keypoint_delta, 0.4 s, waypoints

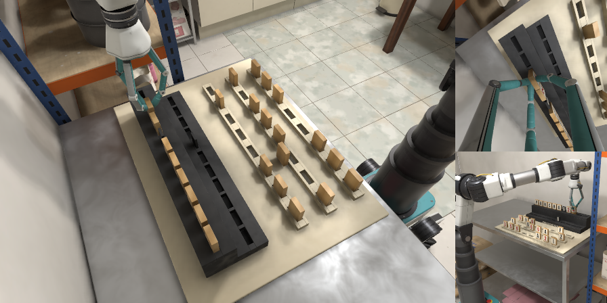R -212 493 491, -5 100 -5, 85 2 -52, 6, tips 0 -5 199, 15 8 199, -5 2 197. Base. Camera 1457, -4 81 58, 100 5 0

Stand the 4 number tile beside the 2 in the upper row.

R501510500504499497495499503t500509497i483488493m511495496 B500500500
